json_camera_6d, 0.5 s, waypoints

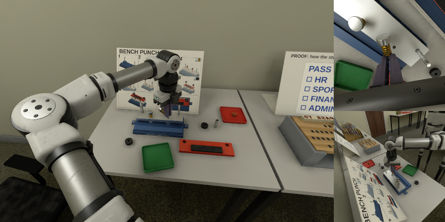R 5 10 654, 1 77 64, 70 -46 55, 4. Base. Head 5 40. Camera 516, 0 -77 -64
{"arm": {"position": [0.005, 0.010, 0.654], "rotation": [-0.716, -0.441, 0.541, 0.698, -0.459, 0.550], "gripper": 0.004}, "base": [0.000, 0.000, 0.000], "head": [0.080, 0.699]}

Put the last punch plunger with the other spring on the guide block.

{"arm": {"position": [0.000, 0.013, 0.681], "rotation": [-0.737, -0.426, 0.525, 0.676, -0.473, 0.565], "gripper": 0.000}, "base": [0.000, 0.000, 0.000], "head": [0.079, 0.699]}
